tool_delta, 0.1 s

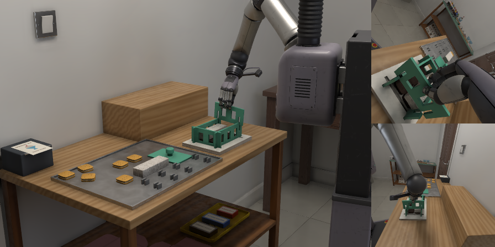R 157 497 1799, -8 100 -5, -43 -8 -90, 0, tips 14 35 103, 18 49 105, 5 46 103, -10 59 103. Base. Camera 1421, 0 30 95, 100 1 0

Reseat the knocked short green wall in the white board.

R501500508t500522489i499491496m500491495r500501499
